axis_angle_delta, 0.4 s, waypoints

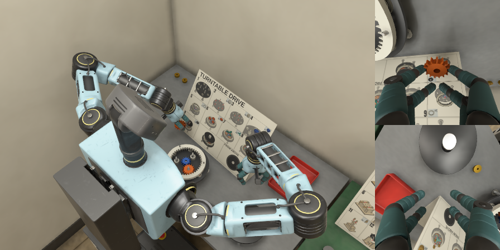R 393 -189 150, 0 0 -100, -71 70 0, 46, tips 19 -31 131, 19 31 131, -19 31 131, -19 -31 131. L 421 207 122, 39 -7 -92, 17 98 0, 40, tips 19 27 131, 19 -29 131, -19 -10 127, -19 11 127. Base. Camera -205 -506 1310, 42 45 -79, 70 -71 -4

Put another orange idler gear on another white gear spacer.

right position: 0.0 0.0 0.0; gripper: 4.6; thumb: 0.0 0.0 0.0; index: 0.0 0.0 0.0; middle: 0.0 0.0 0.0; ring: 0.0 0.0 0.0
left position: -4.5 -10.2 1.1; rotation: -0.07 0.01 1.00 6.9; gripper: 2.5; thumb: 0.0 -1.2 -0.3; index: 0.0 2.0 -0.5; middle: 0.0 0.0 0.0; ring: 0.0 -0.1 -0.1
base: 0.0 0.0 0.0
